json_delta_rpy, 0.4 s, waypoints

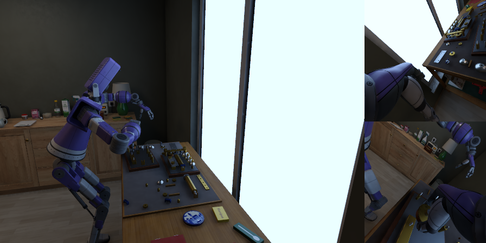R 327 -36 124, 0 3 -100, -7 100 3, 25, tips 15 18 124, 16 72 125, 6 45 63, -10 43 55. L 473 432 208, 0 0 -100, -87 50 0, 96, tips 15 12 123, 21 -106 124, 4 -106 125, -13 -107 122. Base. Camera 294 -1657 748, 24 93 -27, 97 -25 0

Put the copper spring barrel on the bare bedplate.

{"right": {"position": {"x": 4.5, "y": 95.5, "z": -9.5}, "rotation": {"roll": 0.5, "pitch": 0.0, "yaw": -3.6}, "grip": 0.10, "thumb": {"thumb_x": 0.6, "thumb_y": 13.4, "thumb_z": -2.5}, "index": {"index_x": 0.6, "index_y": -12.5, "index_z": -2.9}, "middle": {"middle_x": 0.0, "middle_y": -0.5, "middle_z": 0.3}, "ring": {"ring_x": 0.0, "ring_y": 0.0, "ring_z": -0.1}}, "left": {"position": {"x": 0.1, "y": 0.4, "z": -0.2}, "rotation": {"roll": -0.1, "pitch": 0.0, "yaw": 0.0}}, "base": {"forward": 0.1, "left": 0.0, "turn_left": 0.0}}
